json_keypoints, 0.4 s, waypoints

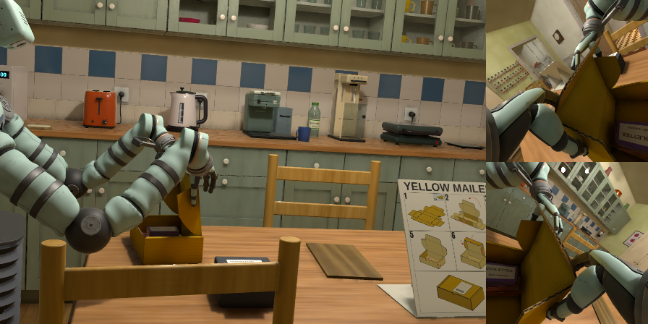R 620 -104 168, 6 34 -94, 65 70 29, 65, tips 9 -2 104, 18 75 105, 3 76 105. L 613 58 168, 10 -33 -94, -71 63 -30, 64, tips 10 1 104, 18 -75 105, 3 -76 105. Base. Camera 245 -1484 460, 33 94 -14, 95 -32 8
{"right": {"points": [612.3, -144.6, 281.0, 592.3, -133.7, 155.7, 647.7, -74.6, 180.8], "thumb": [8.6, -1.7, 103.8], "index": [17.9, 75.4, 105.5], "middle": [3.4, 75.9, 105.3]}, "left": {"points": [600.7, 97.6, 281.2, 582.7, 84.8, 156.1, 642.5, 31.7, 180.9], "thumb": [10.0, 0.9, 104.0], "index": [17.7, -75.5, 105.5], "middle": [3.4, -75.5, 105.1]}, "base": [0.0, 0.0, 0.000]}

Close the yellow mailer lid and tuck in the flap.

{"right": {"points": [610.5, -141.5, 279.2, 595.5, -124.9, 156.3, 640.7, -76.6, 176.8], "thumb": [16.3, 5.7, 104.7], "index": [17.9, 75.6, 105.5]}, "left": {"points": [599.1, 95.0, 280.5, 587.2, 76.8, 157.7, 635.9, 34.1, 178.1], "thumb": [15.1, -5.7, 105.1], "index": [17.7, -75.0, 105.4], "middle": [3.3, -75.7, 105.1]}, "base": [0.0, 0.1, 0.000]}
